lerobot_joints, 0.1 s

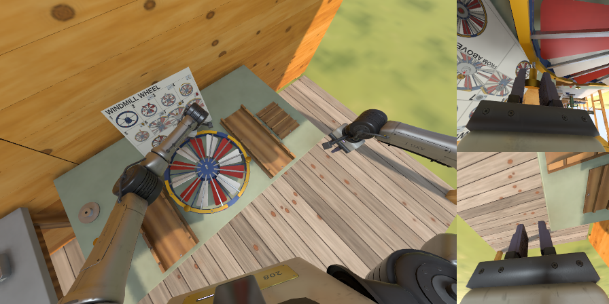R joints 58 88 -86 111 -102 64 -84, 356 -509 193, 0 1 -100, 95 32 0, 22. L joints 55 2 -67 51 25 -102 126, 612 101 121, 6 51 -86, -99 13 0, 26. Torso joints 484. Base. Head -15 69. Camera 214 -15 801, 35 -9 -93, -26 -97 0
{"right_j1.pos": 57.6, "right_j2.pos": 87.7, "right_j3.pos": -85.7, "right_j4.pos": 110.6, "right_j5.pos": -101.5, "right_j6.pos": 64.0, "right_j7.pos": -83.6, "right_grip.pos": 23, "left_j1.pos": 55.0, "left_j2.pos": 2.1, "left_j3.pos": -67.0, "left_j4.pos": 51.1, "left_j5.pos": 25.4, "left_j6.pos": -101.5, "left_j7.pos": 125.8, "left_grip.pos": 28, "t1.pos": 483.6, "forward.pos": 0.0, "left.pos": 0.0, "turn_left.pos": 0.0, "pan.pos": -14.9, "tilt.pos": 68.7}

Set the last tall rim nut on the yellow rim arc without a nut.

{"right_j1.pos": 57.6, "right_j2.pos": 87.7, "right_j3.pos": -85.7, "right_j4.pos": 110.6, "right_j5.pos": -101.5, "right_j6.pos": 64.0, "right_j7.pos": -83.6, "right_grip.pos": 23, "left_j1.pos": 54.6, "left_j2.pos": 1.6, "left_j3.pos": -67.1, "left_j4.pos": 49.6, "left_j5.pos": 25.1, "left_j6.pos": -100.2, "left_j7.pos": 125.6, "left_grip.pos": 0, "t1.pos": 483.7, "forward.pos": 0.2, "left.pos": 0.0, "turn_left.pos": 0.0, "pan.pos": -14.9, "tilt.pos": 68.6}
